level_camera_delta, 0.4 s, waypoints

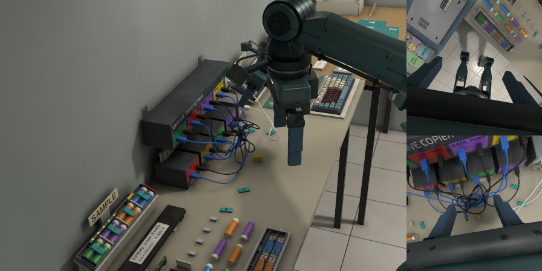R 80 696 1341, -46 86 21, 42 0 91, 68. L 107 450 711, 0 100 0, -6 0 100, 110. Base. Camera 915, -4 52 85, 100 7 0

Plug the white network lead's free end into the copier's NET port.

R545483449499500500512 L500500500 B500500500
